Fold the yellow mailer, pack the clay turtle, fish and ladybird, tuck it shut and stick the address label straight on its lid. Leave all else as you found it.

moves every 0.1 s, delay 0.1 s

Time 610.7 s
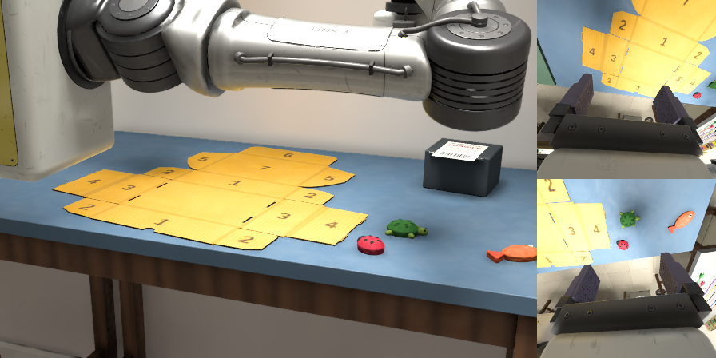C517 R545544505500600500594500466094e547525428 L445535574500600500594500466094e365499590

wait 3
Re500497499 L500501500e500499501
R500501500 Le500497501
Re499493497 Le500496501
Re499493497 Le500496501
Re499491497 Le500495501
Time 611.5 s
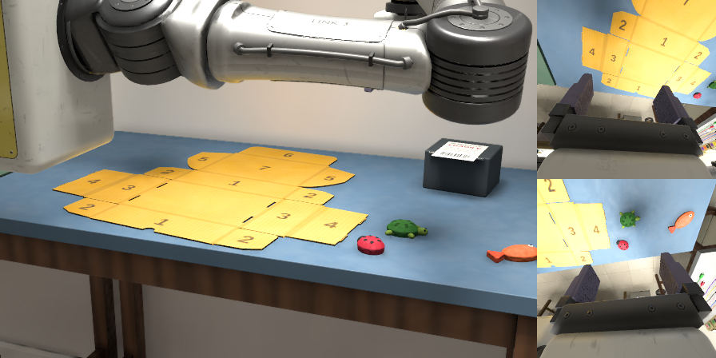C517 R545545505500600500594500466094e547523427 L445535574500600500594500466094e365498591

Re499490497 Le500494502
Re498489497 Le500494502
Re498487497 Le500493502
Re498485496 Le499493502
Re498484496 Le500491501
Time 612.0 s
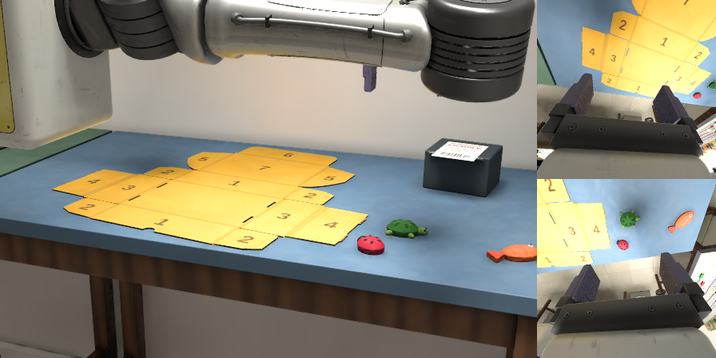C517 R545545505500600500594500466094e546517425 L445535574500600500594500466094e365495592

Re498484497 Le500491501
Re499483497 Le500491502
Re499480497 L500500500e500491502
Re499480498 Le500491502
Re499480498 Le500490501
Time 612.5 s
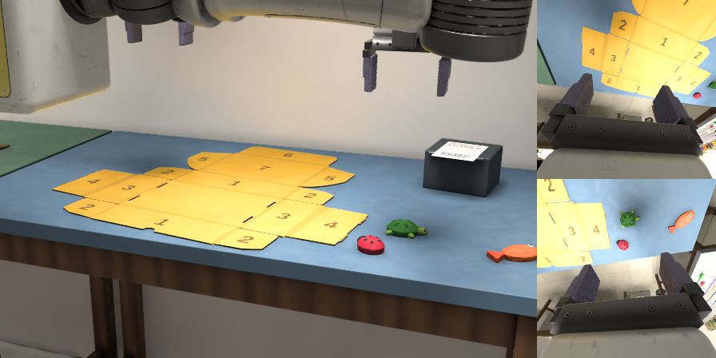C517 R545545505500600500594500466094e546508424 L445535574500600500594500466094e365490592

Re499481499 Le500491501
Re500480499 Le501491501
Re500481500 Le500492501
Re500482500 Le500492500
Re500483501 Le500492500
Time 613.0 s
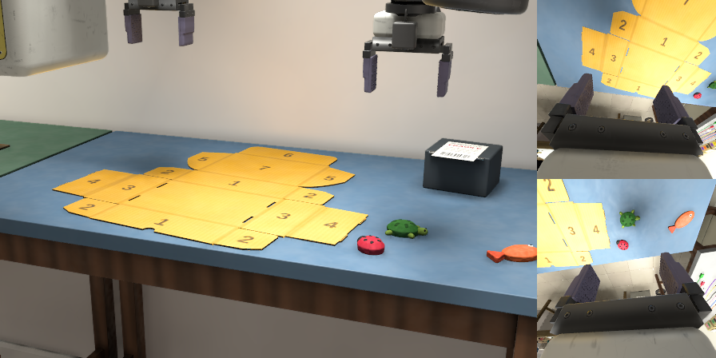C517 R545545505500600500594500466094e545498423 L445535574500600500594500466094e365485593

Re500482501 Le501492500
Re501479502 Le501492500
Re501480502 Le501492500
Re501483502 Le501493500
Re501484502 Le500493500
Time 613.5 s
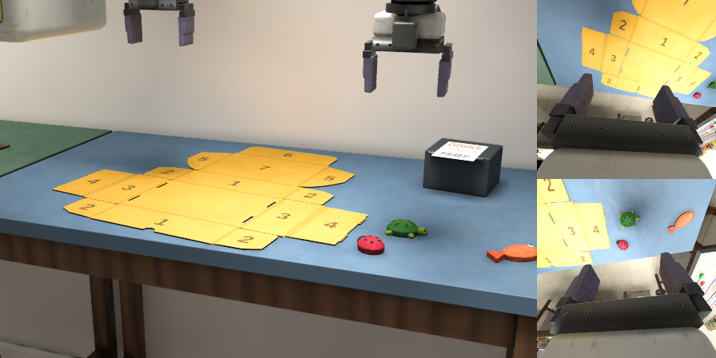C517 R545545505500600500594500466094e546488424 L445535574500600500594500466094e366481593

Re501484503 Le500493500
Re501483504 Le501493499
Re502479505 Le501491499
Re503476506 Le501490499
R500500500e503477506 L500500500e501491499
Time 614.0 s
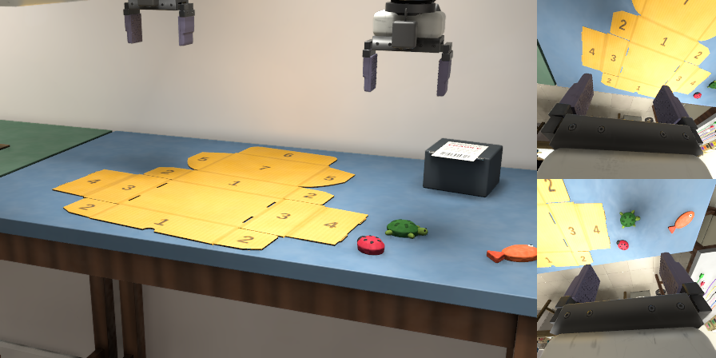C517 R545545505500600500594500466094e546478426 L445535574500600500594500466094e366477593

Re502481506 Le501492499
Re502484505 L500499500e501493499
Re502487504 Le500495499
Re501489504 Le500496499
hold
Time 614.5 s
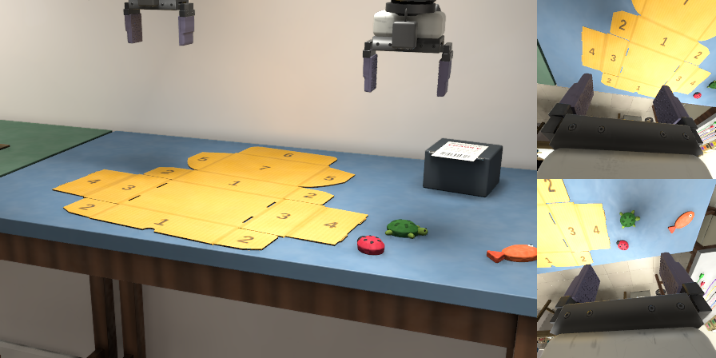C517 R545545505500600500594500466094e548469429 L445535574500600500594500466094e367473592

Re501492503 Le500497500
R500499500
hold
hold
hold
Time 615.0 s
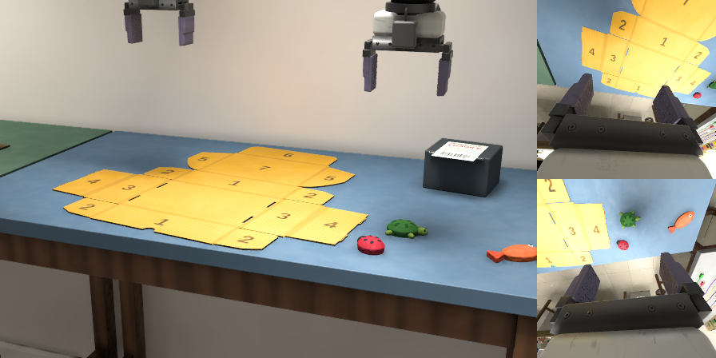C517 R545545505500600500594500466094e548466430 L445535574500600500594500466094e367472592

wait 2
B500492500
B500477500
B500460500
B500450500
B500449500
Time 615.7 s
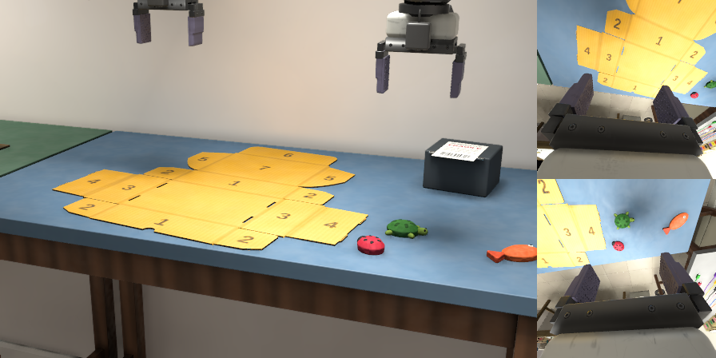C517 R550545503500600500594500466094e556466427 L449535573500600500594500466094e374472589

B500456500
B500470500
hold
hold
hold
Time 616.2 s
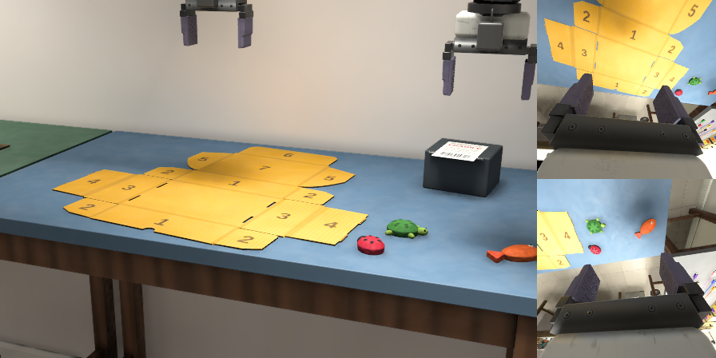C517 R572544495500600500594500466094e574466421 L472535565500600500594500466094e393472582

hold
hold
hold
hold
hold
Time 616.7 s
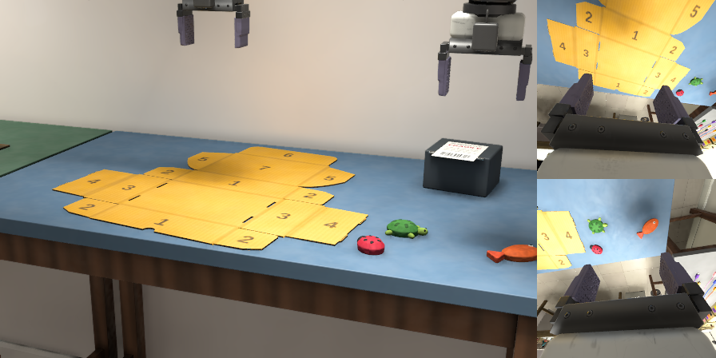C517 R570544496500600500594500466094e573466421 L470535565500600500594500466094e392472583

hold
hold
R499501499500501500500
R499502498500502500500
R499503498500502500500
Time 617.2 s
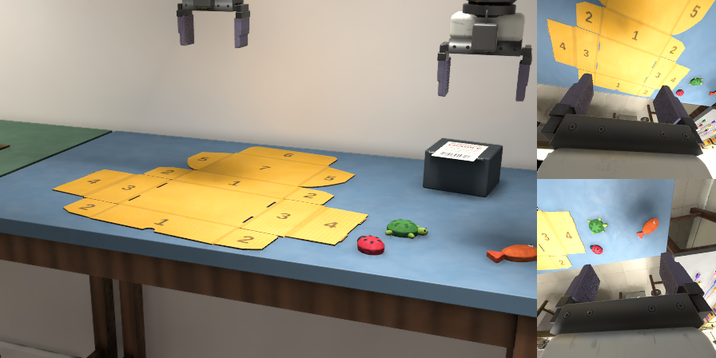C517 R570545496500600500594500465094e573466421 L470535565500600500594500466094e392472583

R498503498500502501500e498504497
R497503497500503501500e498506496
R497503497500503501500e498505496
R496505497500504501500e498506497
R496505498500504501500e498507498
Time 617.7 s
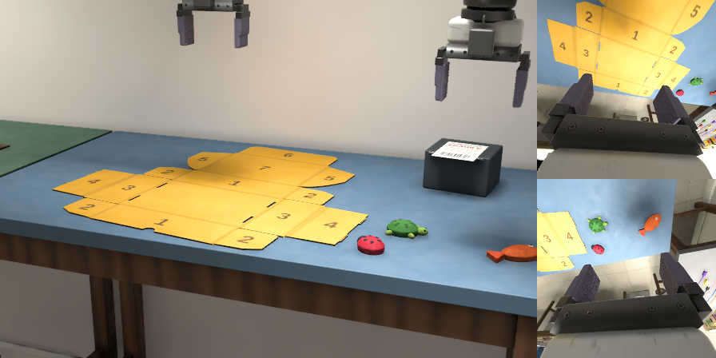C517 R569546494499600500592501461094e573468419 L470535565500600500594500466094e392472583

R494506498500504501500e498508498
R493507498500504501500e498509499
R492508499500504502500e498510498
R490508500500504502500e498511499
R489508501500505502500e498512500
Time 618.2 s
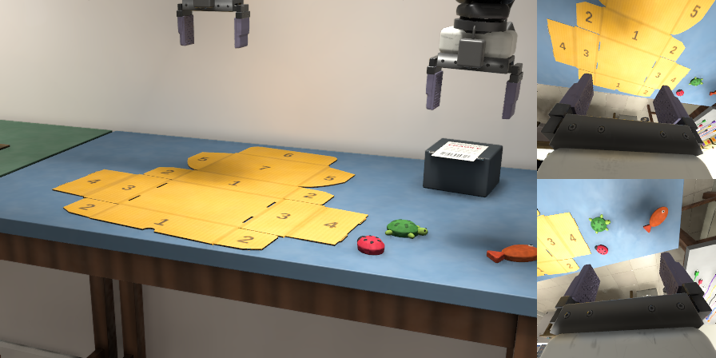C517 R566550493496600500589503454094e572472418 L470535565500600500594500466094e392472583

R488509503500504502500e498514501
R486509504500504503500e498514502
R484509505500504503500
R483509507500503503500e499514505
R482509509501503503500e499515507
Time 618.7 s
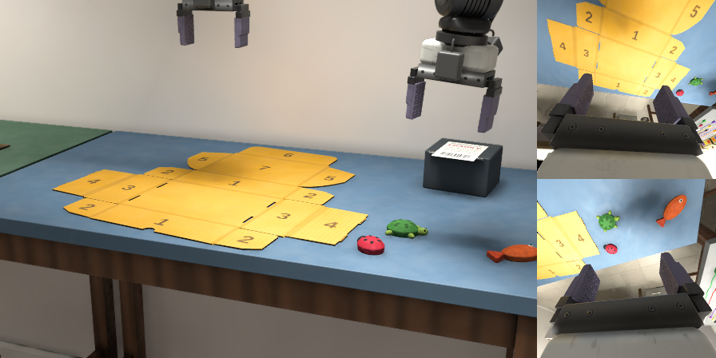C517 R558555495492600500585507447094e571479419 L470535565500600500594500466094e392472583

R481509510501503503500e499515509
R480508511500502503500e500514511
R479507512500501502500e501512513
R479506513500501502500e501512514
R479505514500500502500e501512516
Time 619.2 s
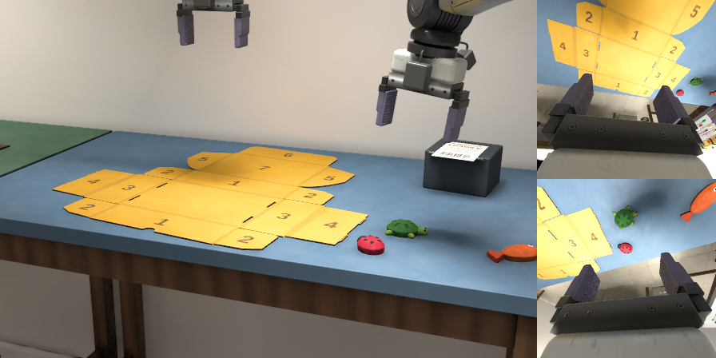C517 R548559501488599501582511444094e571486424 L470535565500600500594500466094e392472583

R479505515500500502500e501511517
R479503515e501510519
R480502515501499501500e502507519
R481501514e502505520
R482501514500498500500e502504521
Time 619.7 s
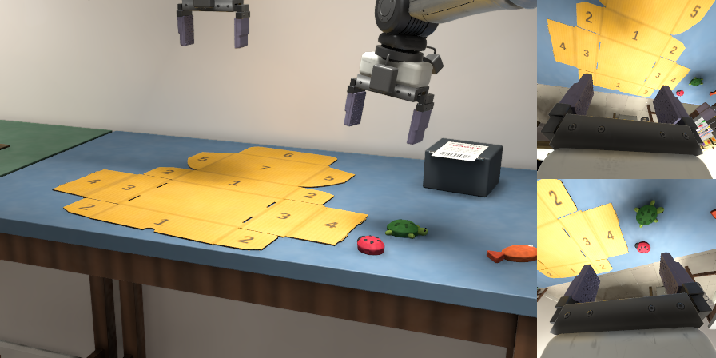C517 R537561509485599501582513445094e571492434 L470535565500600500594500466094e392472583

R483500514500498499500e502503522
R484499513500498499500e503501522
R486498511500498499500e503498522
R488497511500497498500e502498521
R490497511500497497500e502497520
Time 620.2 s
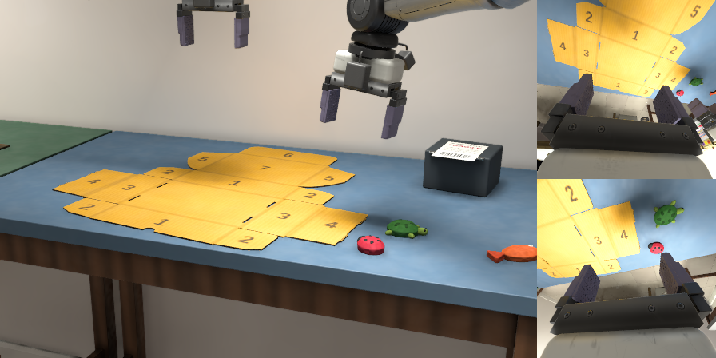C517 R529561515487599501585511448094e573493445 L470535565500600500594500466094e392472583

R491498509500498497500e502496520
R493497507500498497500e502494518
R494497507500498497500e502494517
R495497507500498497500e502493516
R497497506500499497500e502492515
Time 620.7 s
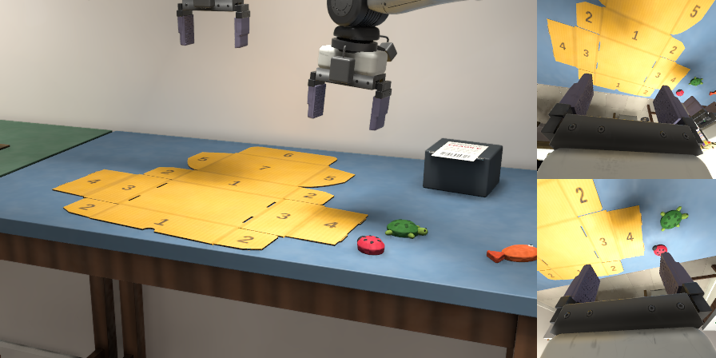C517 R525559520493600500587507452094e574491455 L470535565500600500594500466094e392472583

R498496505500499497500e501493513
R499497504500499497500e501494511
R499498503500499497500e500495510
R499498502500499498500e501494508
R500498502e500495507
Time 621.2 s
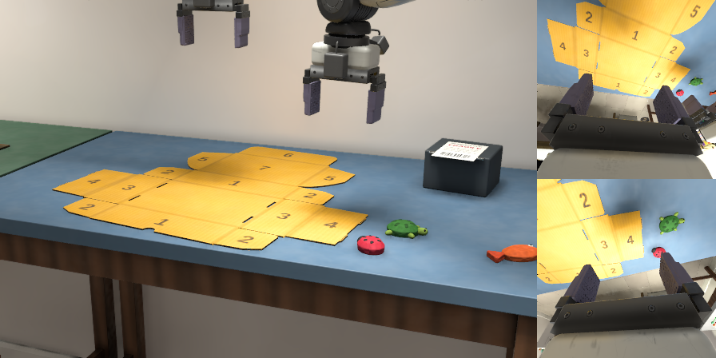C517 R524558522498600500588502453094e574487461 L470535565500600500594500466094e392472583

R501499502500499499500e500497505
R500499501e500498503
R500499500500500499500
hold
R500500500
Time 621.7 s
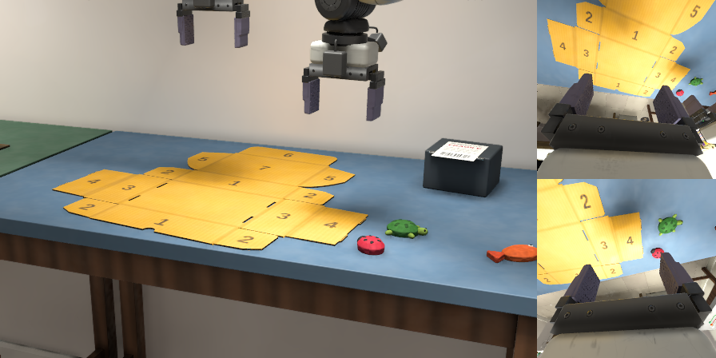C517 R524557522500600500589500454094e574485463 L470535565500600500594500466094e392472583

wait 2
R491512485500500500460 L483511495500501500460
R481524469499500500460 L466523490500502500460
R474531459499500500460 L456530485500502500460
R475530460500500500460 L458529486500502500500
R477529462500500500460 L460528488500502500460
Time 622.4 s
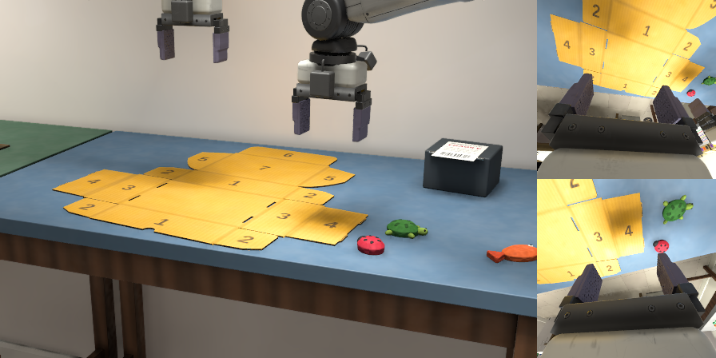C517 R517565512500600500589500454082e573490460 L459542562500600500593500464090e383476583

R477529462500500500460 L459528487500503500460e467511498
R478527465500500500466 L458528486500503500460
R482522471e494514495 L459528487500502501467
R488516479 L459528488499502501500
R492510487 L459528488499502500500
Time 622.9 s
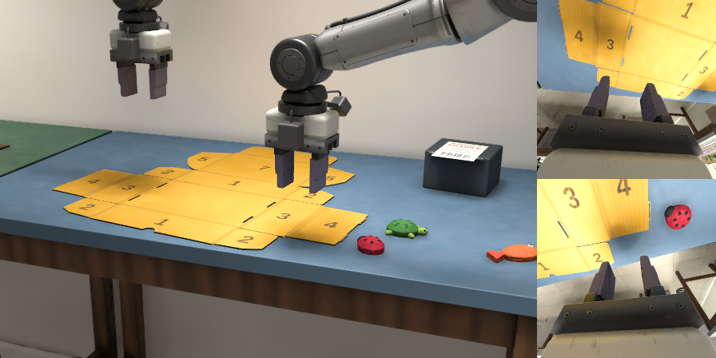C517 R506579494500600500589500454037e570499456 L437557555500600500592500460045e365483582

R496505493 L459528487500502500500
L459528486500502500500
R501500500 L460528487500502500500e469510488
L460527488500502500500e470507488
L463524489500502500500
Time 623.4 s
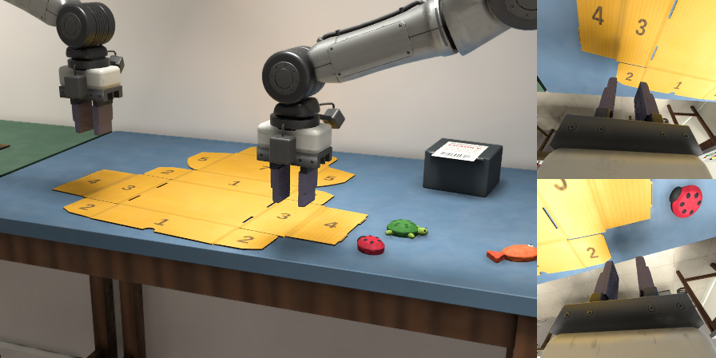C517 R504582490500600500589500454030e569501455 L416572548500600500590499457030e348490576

L468521490500502501500
L478515493
L486510496500501500500
L494505499
L498502499
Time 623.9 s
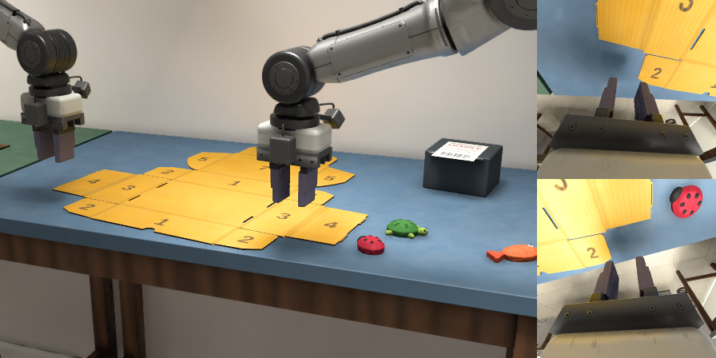C517 R504582490500600500589500454030e569501455 L402582544500600500589500454030e337493571

L500500500
hold
hold
hold
R499516499 L500515500
R498531499 L499530500
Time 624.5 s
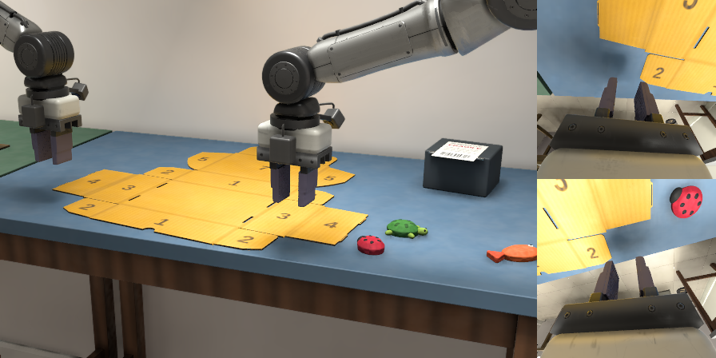C517 R504582490500600500589500454030e569501455 L401583544500600500589500454030e336493570

R498535498 L498535499e510518496
R499529499 L499530500
R501523500 L501523501
R500517501 L501517500
R500513500 L500513500
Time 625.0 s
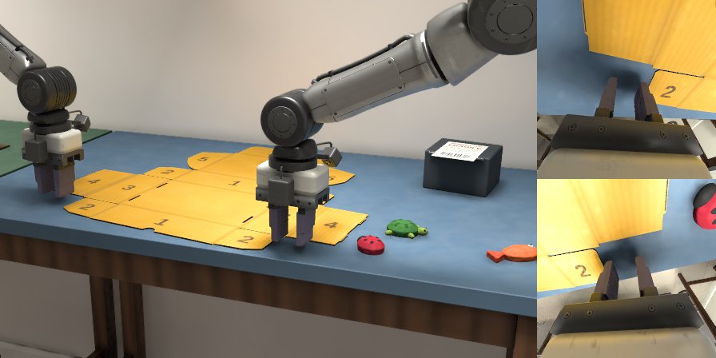C517 R504597490500600500589500454030e565509456 L401597544500600500589500454030e341501568

R500510500 L500510500
R500507500 L500507500
R500505500e499501504 L500505500
L500506500
R500505500
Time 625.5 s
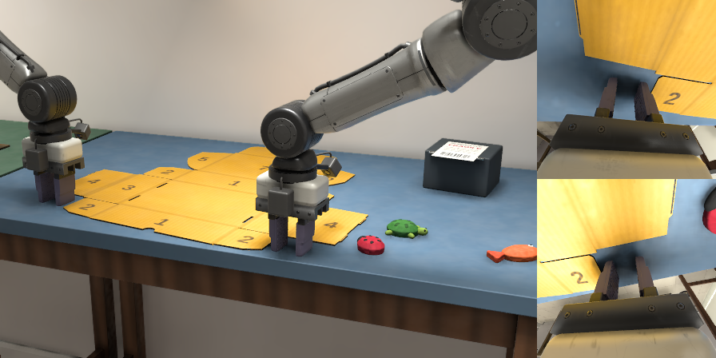C517 R504601490500600500589500454029e564510457 L401601544500600500589500454030e341504567

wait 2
R499502500 L501503499
R498500501 L502500499
R496499502 L505499498
R494499503 L507499496
R493499503 L507500496
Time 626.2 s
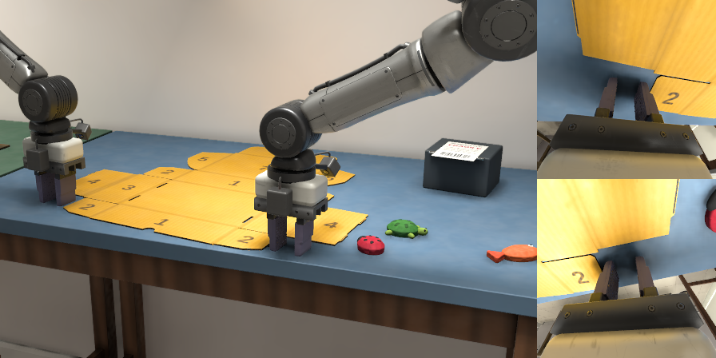C517 R503601490500600500589500454030e563511458 L402601543500600500589500454030e342504567

R492500505 L505500497
R489499513500498500500 L494499499500498500500e496497500
R487498522500495501500 L482497501500495500500e485493498
R483498530500493501500 L476497504500493500500
R483499533500493501500 L476499506500493500500
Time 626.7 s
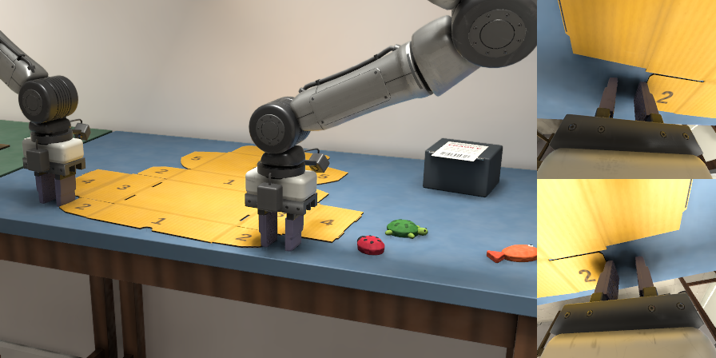C517 R499601495501600499590499457029e561513463 L400601542500600500590500457029e341504567

R486500531501494501500 L481500507500494499500
R488499527501495501500 L486500506499495499500
R492499518 L492500504
R495499510 L497500502
R497500504501499500500e499499506 L501499500500500499500
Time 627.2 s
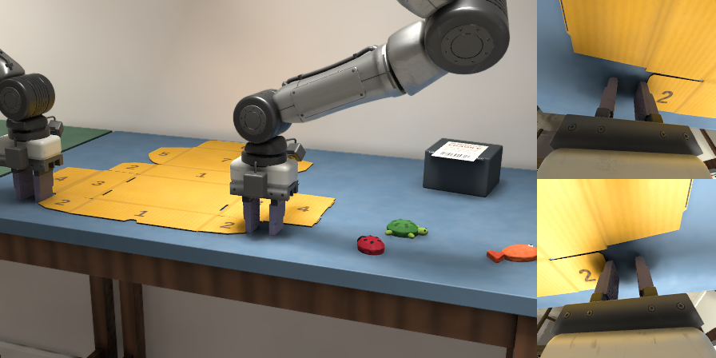C517 R493600508500600499594499465029e556517474 L390600546499600500594501466029e332501564

hold
hold
L502500499
R498499501 L502499499
R498495503 L504496501
R498490505 L506491502
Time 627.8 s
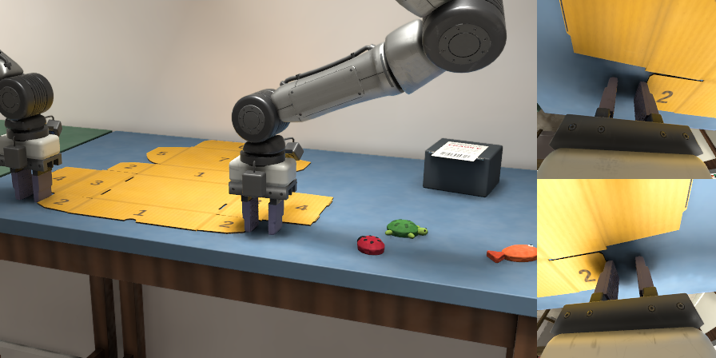C517 R493601509501600499594499466029e556516475 L390600546499600500594501466029e331500564

R496483506 L509483501e502491506
R493477505 L511477499
R488475505 L513475496
R487478505 L513478495
R496487502 L504487498
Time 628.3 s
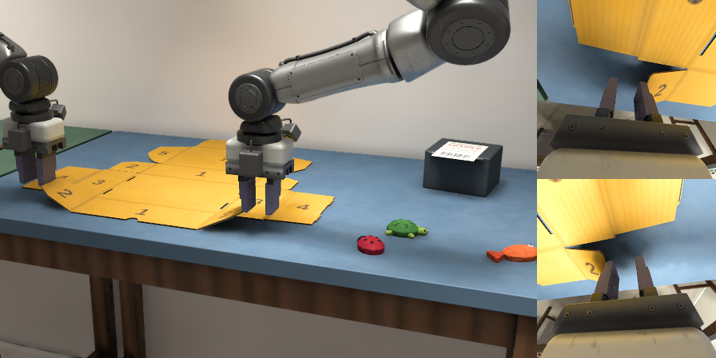C517 R491592511501600499594499466029e558514476 L393592546499600500594501466029e331496566

R507498498 L493498502
R513510495 L487510504
R513519495 L487519505
R510523496e500502495 L490524504e502507497
R507522497e498503498 L493522502
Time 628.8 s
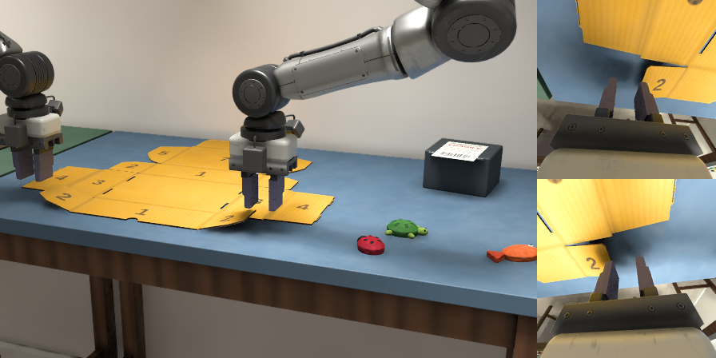C517 R493593510500600500594500466030e559513474 L390592547500600500594500466030e329496565

R503517499 L498517501
R500511500 L500511500
R495505502 L504505498
R492501504 L508500497
R492494503 L509494497
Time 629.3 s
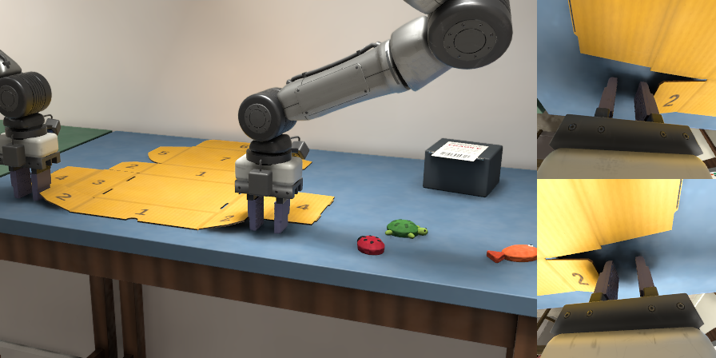C517 R495600509500600500594500466030e557515474 L389600548500600500594500466030e331499564

R493488503 L507488498
R491482503 L509482497
R488478505 L512478496
R483477506 L517477494e508493508
R479478508 L521478493
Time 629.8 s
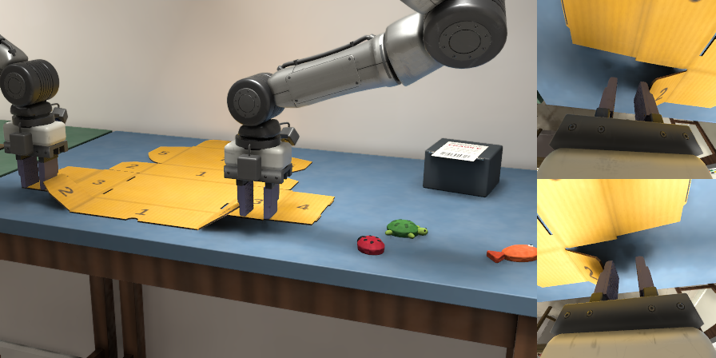C517 R490593511500600500594499466029e557515476 L394593546500600500594500466030e332498566

R474482510e489504520 L526482491
R471487511e484507523 L529487490
R468494511e479512523 L532494488
R467500512e475515521 L533500488
R468509511e473516519 L532509488
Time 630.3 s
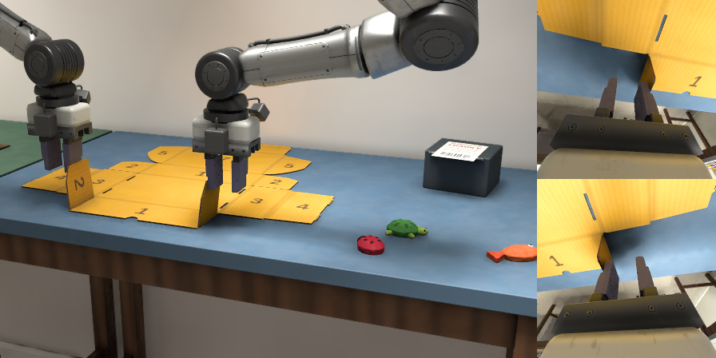C517 R477585516500600500594500466030e550518486 L407585541500600500594500466030e342499570

R471516511 L529515489
R476520508 L524520491
R483521506500501501500 L517521493
R490518503 L510519496
R494515502 L506515498
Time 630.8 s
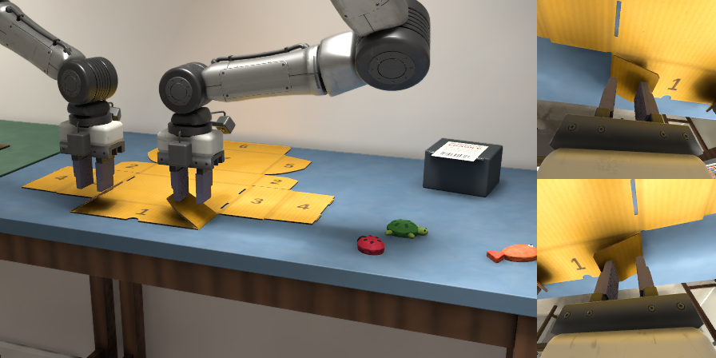C517 R463593521500600500594500466030e537526493 L421593536500600500594500466030e357509569

R497511501 L503511499
hold
R503490499 L497490501e497492505
R508475497 L492475503e490483509
R515465495 L485465506e481476510
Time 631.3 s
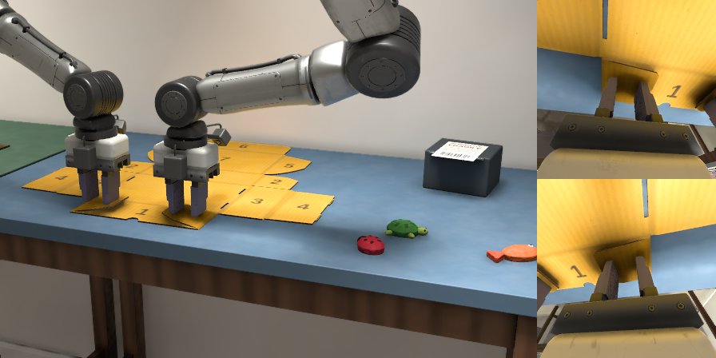C517 R462596521500600500594500465030e535528493 L422596535500600500594500466030e358511568

R521464494 L479464509
R531468496e531475493 L474468517
R539474502 L471474526
R545482512 L474482538
R545489521 L479490545
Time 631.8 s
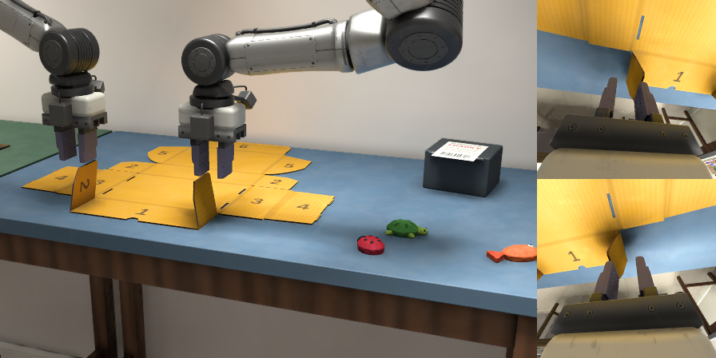C517 R475580520500600500594500465030e549517490 L411579543500600500594500466030e344497572

R543496529 L486496550e485475503
R540500535 L492499552
R538502538 L496501553
R536502540 L497503554
R535503542e501488513 L500503555e509492507
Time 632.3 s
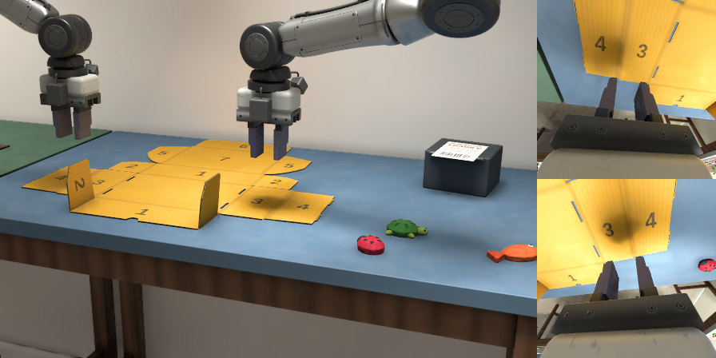C517 R497577535500600499594500466030e558506487 L404577568500600500594500466030e336485573

R534503545 L503503556e515494508
R529503544 L506503552e518498508
R523504539 L507504545e519501507
R515505527 L506504532
R510502519 L505503520
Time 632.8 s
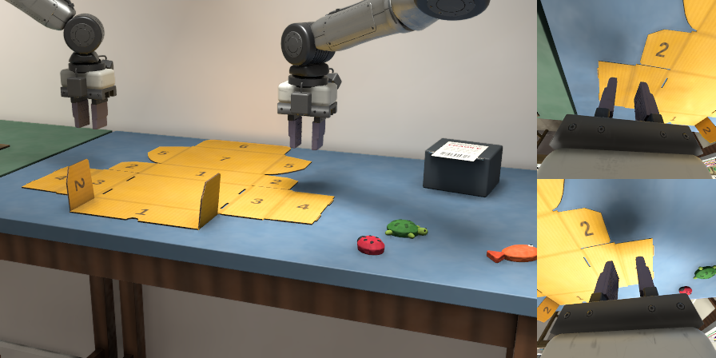C517 R513579557500600499594500465030e556502495 L406579596500600500594500466030e343483577

R505501509 L502502509
hold
L500500500
hold
hold
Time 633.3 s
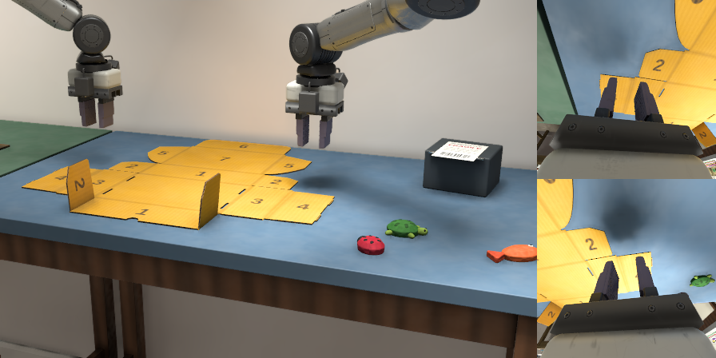C517 R515580562500600500594500466030e555502498 L407580601500600500594500466030e346484577

hold
R500517502 L499517501
R501534503500499500500 L498534503
R501540502 L498540502
R501535502 L499534501
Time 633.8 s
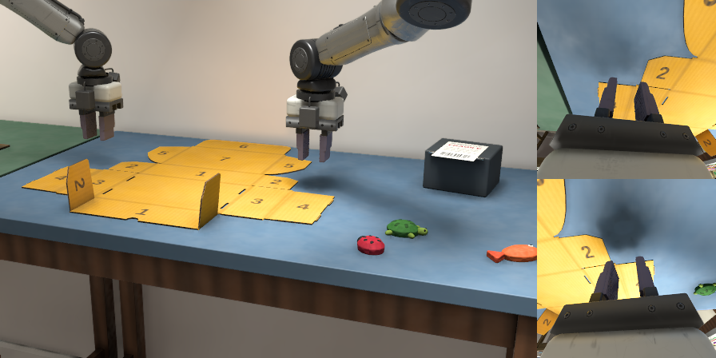C517 R516589563500600499594500466030e552506498 L407589602500600500594500466030e349488577

R501527503 L500527501e512516497
R500521501 L501521501e512512498
R499514500 L502514500
R498509501 L503509499
R495504503 L505504498
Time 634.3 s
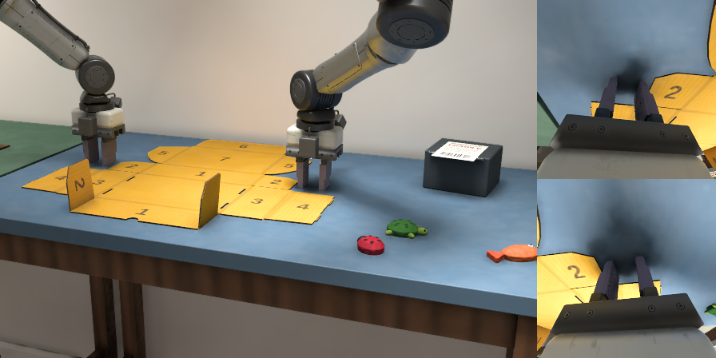C517 R516600563500600499594500466030e546512500 L407600602500600500594500466030e355497575

R493501503 L507501498
R492500503 L508500498
R493499502 L506499498
R495495501 L504495498
R496489501 L504488498
